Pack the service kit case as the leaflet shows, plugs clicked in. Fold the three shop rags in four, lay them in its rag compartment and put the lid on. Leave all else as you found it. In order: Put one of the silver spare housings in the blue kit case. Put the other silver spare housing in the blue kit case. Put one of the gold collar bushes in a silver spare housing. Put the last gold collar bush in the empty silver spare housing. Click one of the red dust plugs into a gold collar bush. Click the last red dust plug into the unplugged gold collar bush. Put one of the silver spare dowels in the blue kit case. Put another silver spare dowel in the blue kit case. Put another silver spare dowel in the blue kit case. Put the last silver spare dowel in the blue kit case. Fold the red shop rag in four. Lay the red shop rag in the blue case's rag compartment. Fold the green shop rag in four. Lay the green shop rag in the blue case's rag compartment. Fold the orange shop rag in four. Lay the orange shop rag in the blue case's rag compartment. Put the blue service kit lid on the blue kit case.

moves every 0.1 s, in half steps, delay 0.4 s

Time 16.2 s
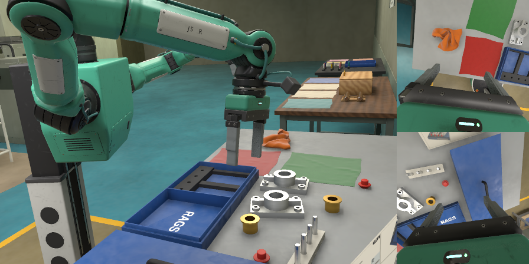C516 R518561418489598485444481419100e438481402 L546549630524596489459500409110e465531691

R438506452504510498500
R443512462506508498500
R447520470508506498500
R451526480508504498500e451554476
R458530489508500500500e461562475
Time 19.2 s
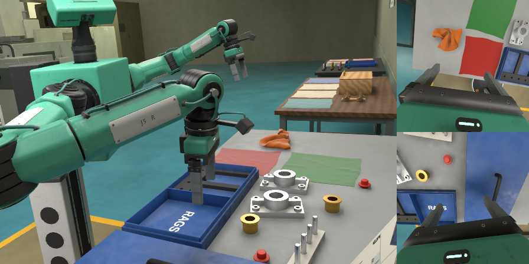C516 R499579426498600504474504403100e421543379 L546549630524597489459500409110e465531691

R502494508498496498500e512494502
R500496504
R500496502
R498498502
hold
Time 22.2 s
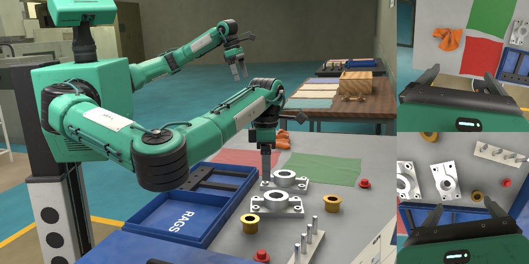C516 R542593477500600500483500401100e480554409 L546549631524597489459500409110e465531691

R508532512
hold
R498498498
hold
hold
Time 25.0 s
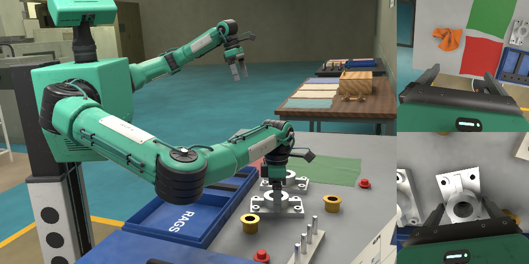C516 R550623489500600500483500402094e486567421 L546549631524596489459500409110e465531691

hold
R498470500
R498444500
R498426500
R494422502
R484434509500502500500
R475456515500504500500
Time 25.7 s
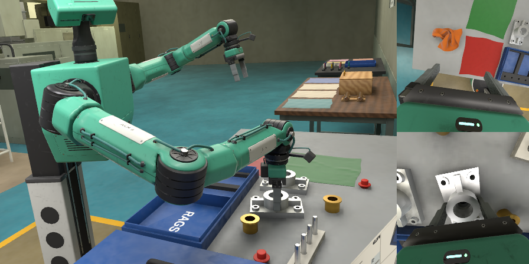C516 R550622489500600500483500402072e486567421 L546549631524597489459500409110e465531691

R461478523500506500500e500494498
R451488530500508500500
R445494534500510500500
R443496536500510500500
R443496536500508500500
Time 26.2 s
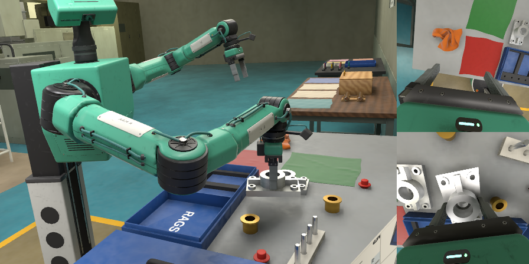C516 R547606491500600500481500402072e487561420 L546549631524596489459500409110e465531691

R445496534500508500500
R445496534500510500500e504508508
R443498534500510500500e504508508
R445498534500508500500e506508512
R443498534500508500500e506510514
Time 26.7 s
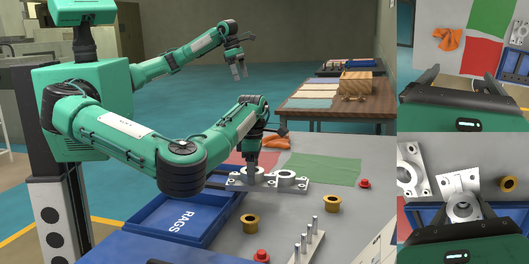C516 R533606500500600500472500404072e487563420 L546549631524597489459500409110e465531691

R443496534500508500500e509512518
R445496536500508500500e511512522
R445496534500510500500e511512522
R447496532500508500500e509514520
R467496519500504500500e506508514
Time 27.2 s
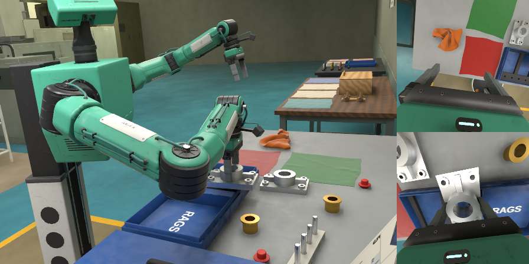C516 R518608510500600500464500407072e488566423 L546549631524597489459500409110e465531691

Re502502504
hold
hold
R498506496
R498518494500502500500
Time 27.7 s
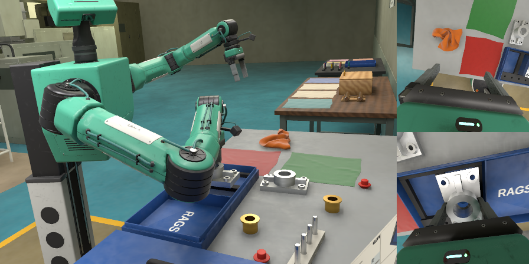C516 R505608518500600500457500410072e490569428 L546549631524596489459500409110e465531691

R496522494
R498520494
R498510494
hold
hold
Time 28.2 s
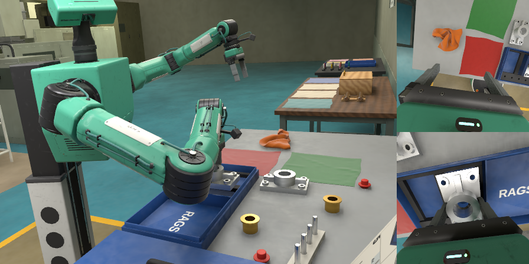C516 R506611518500600500456500410072e489571427 L546549631524597489459500409110e465531691

hold
hold
R498496498
R496500500
R496504500
R496504498
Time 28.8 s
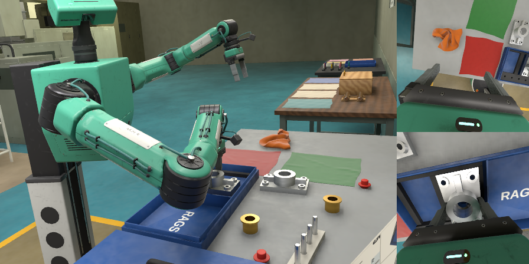C516 R505615517500600500456500410072e488573427 L546549631524597489459500409110e465531691

R496504498
R498506498e500500498
R498508498e500500498
R498506498e498502498
R498506498e498504500
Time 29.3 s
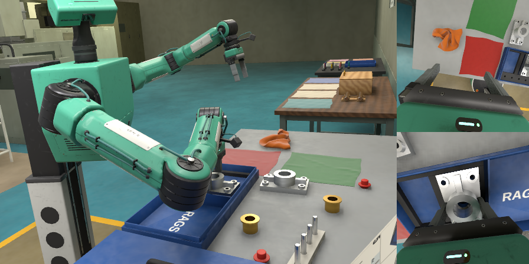C516 R505617517500600500456500410072e488574427 L546549631524597489459500409110e465531691

R498506498e498504500
Re500502500
hold
hold
hold
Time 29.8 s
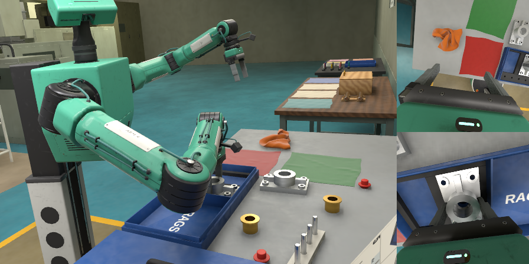C516 R505621517500600500456500410072e487575426 L546549631524597489459500409110e465531691

R496500500500500500514
R496500500500500500511
hold
hold
hold
hold
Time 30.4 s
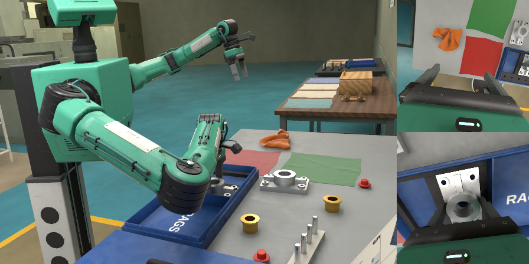C516 R505622517500600500456500410085e487576426 L546549631524596489459500409110e465531691

hold
R498472498
R498444498500500500505
R500434498
R504442500
R520454503e516470505
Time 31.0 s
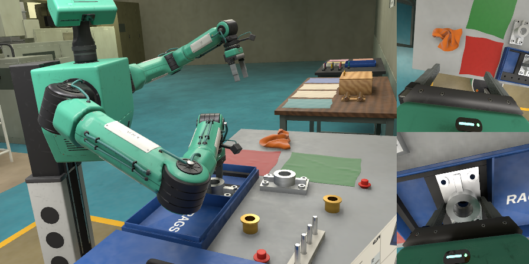C516 R505622517500600500456500410083e487576427 L546549631524597489459500409110e465531691

R538470505502498500500e518460507
R560484508e521466517
R572498511500498500500
R579504513500498500500
R580504511500498498505
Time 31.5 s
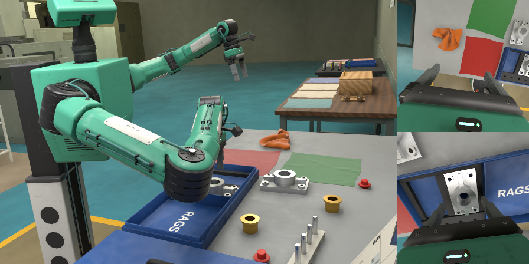C516 R506608518500600500456500410088e490568428 L546549631524596489459500409110e465531691

R580504511500498498500
R578504511
R578504511502498500500
R580504511502496498500
R580504511e522486547
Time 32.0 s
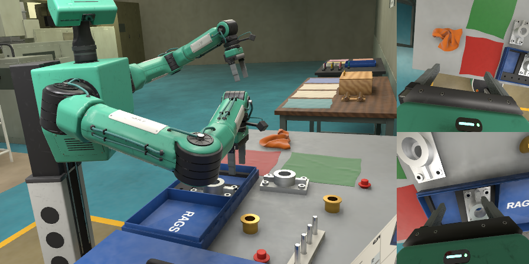C516 R528607521500600500458499409093e496563434 L546549631524597489459500409110e465531691

R580504511500498498500e522482551
R578502511
R574502511500498498500
R544502506
R512500502
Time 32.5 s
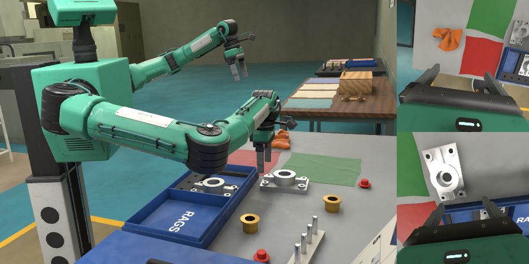C516 R550608525500600500460500408093e501561446 L546549631524597489459500409110e465531691

hold
hold
R498516498
R498536498
R498544498
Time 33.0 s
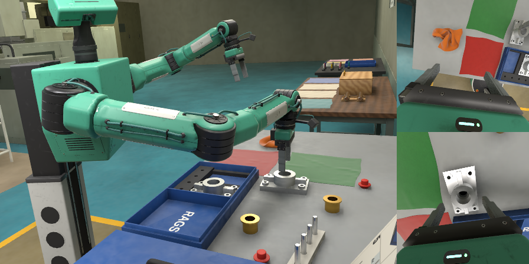C516 R566609528500600499461499408093e505559457 L546549631524597489459500409110e465531691

R498540496
R496540496
R496536498
R498522498
R498506498
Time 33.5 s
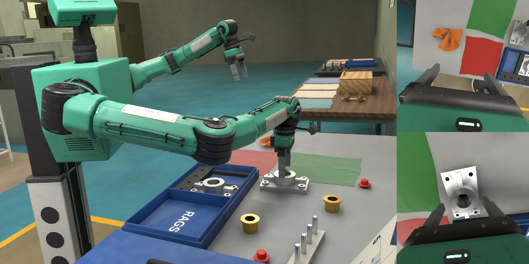C516 R566615528500600500461500408093e504562457 L546549631524596489459500409110e465531691

hold
R498496498502500500462
hold
R498498498500500500500
hold
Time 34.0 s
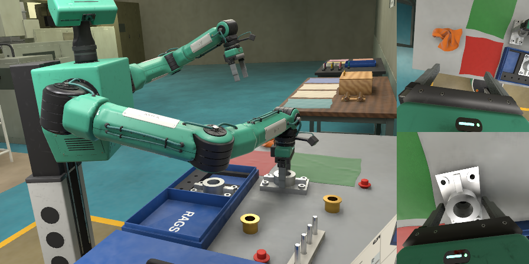C516 R566623527500600500462500408093e503566457 L546549631524596489459500409110e465531691

hold
hold
R498470498e506480502
R498442498
R498422500
R492420502
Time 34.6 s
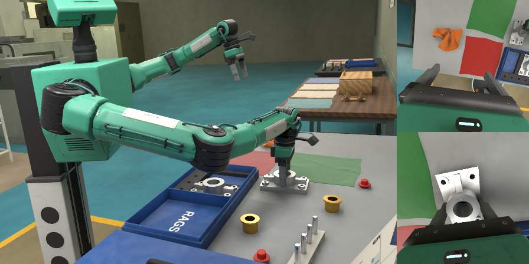C516 R566623527500600500462500408072e503566457 L546549631524596489459500409110e465531691

R480434505
R466454509
R447474516500502500500
R433486522e496504488
R427494525500502500500e496506490
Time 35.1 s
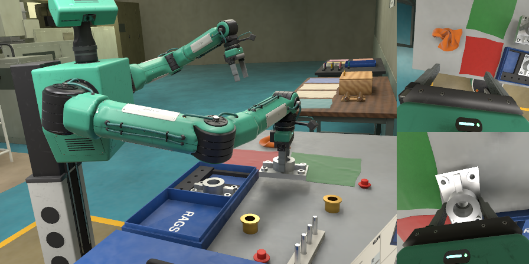C516 R565609528500600500461500408072e505560456 L546549631524597489459500409110e465531691

R427494525500502500500e496510494
R425492525500504500500e496512496
R427492525e498510500
R429492525500502500500e498510502
R427494527e500510510
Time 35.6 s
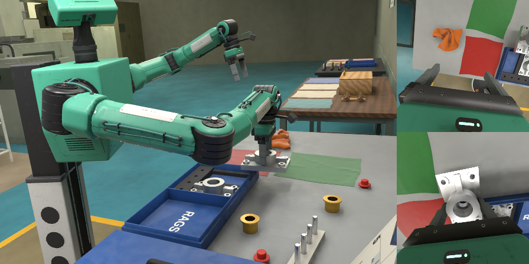C516 R549605533500600500460500408072e504559452 L546549631524597489459500409110e465531691

R427492527500502500500e500510510
R429494525e500512512
R445502518500502500500e500510512
R464512509e498512506
R480518503e496516504
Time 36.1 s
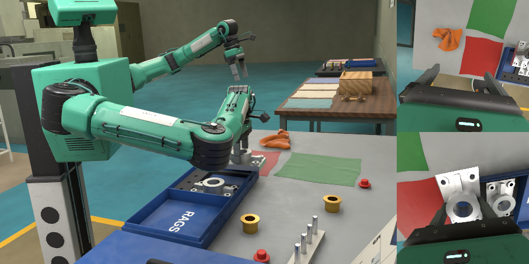C516 R529605540500600500458500409072e503563451 L546549631524597489459500409110e465531691

R490522500e496516502
R496522500e496514500
R498522498e496514502
R498510498e498506500
Re502496502
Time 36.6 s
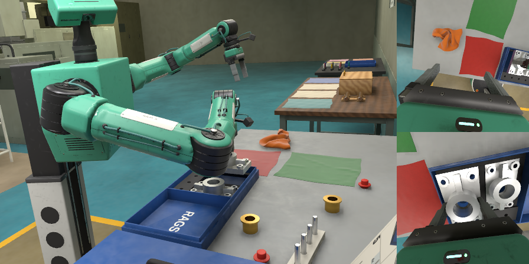C516 R518610544500600500456500410072e502567453 L546549631524597489459500409110e465531691

R498492498
hold
hold
R496496498
R496500500
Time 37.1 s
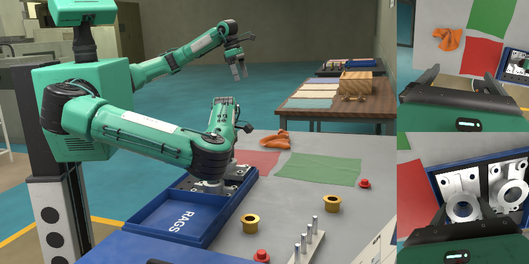C516 R518615544500600500456500410072e501569453 L546549631524597489459500409110e465531691

R496502500
R496504498
R498506498
R498506498
R498506498
R496508498
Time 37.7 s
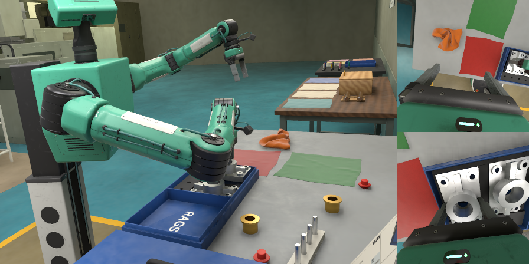C516 R518616544500600500456500410072e501570453 L546549631524597489459500409110e465531691

R496508498
R498506498
hold
R498494498
hold
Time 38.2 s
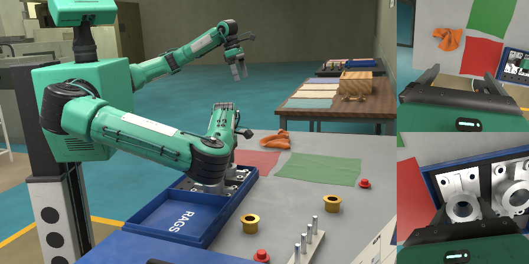C516 R518620544500600500456500410072e500572453 L546549631524597489459500409110e465531691

hold
R496498498500500500514
R496498498500500500511
hold
hold
hold
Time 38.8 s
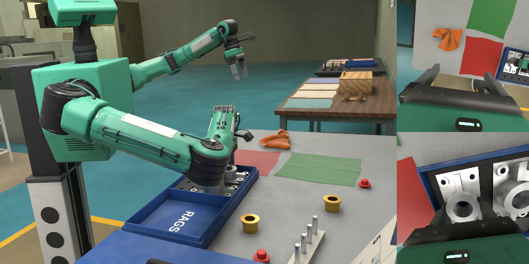C516 R518622544500600500456500410072e500573453 L546549631524597489459500409110e465531691

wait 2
R498470498
R498440498
R498434494
R500442486500500500503e508468492
R503460460e499472468
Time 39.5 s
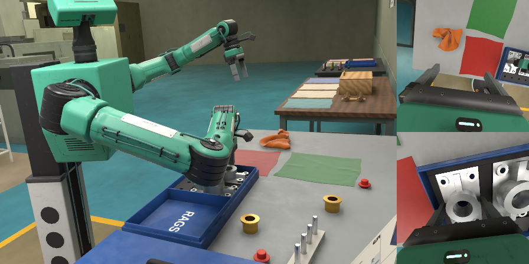C516 R518622544500600500456500410083e500573453 L546549631524597489459500409110e465531691

R506480432500500500494
R507494416
R509498408500500502492
R509500408
R509500412500500500500
